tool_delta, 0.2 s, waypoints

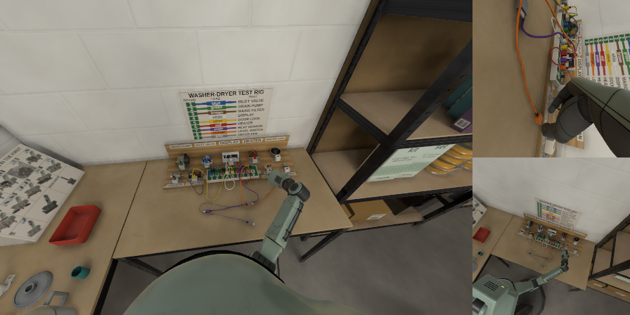R 249 765 563, 38 70 61, -84 -2 55, 14, tips 19 33 149, 20 79 150, 8 52 90, -13 48 80. Base. Head -17 46. Camera 1627, 0 72 70, 100 0 0

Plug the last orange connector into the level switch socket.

R510500515500500500501t500500500i500500500m500500500r500500500
